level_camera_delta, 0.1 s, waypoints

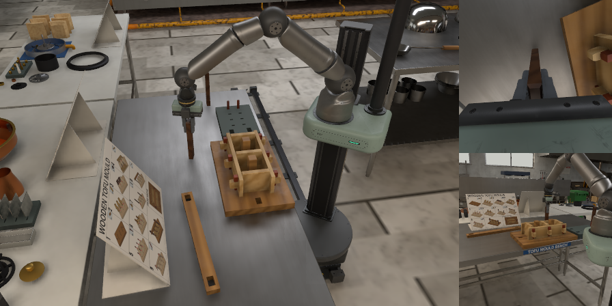R -165 827 1237, 0 100 0, 99 0 -12, 18. Base. Camera 969, 0 61 79, 100 1 0

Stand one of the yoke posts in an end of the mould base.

R500496500500501500483 B500500500
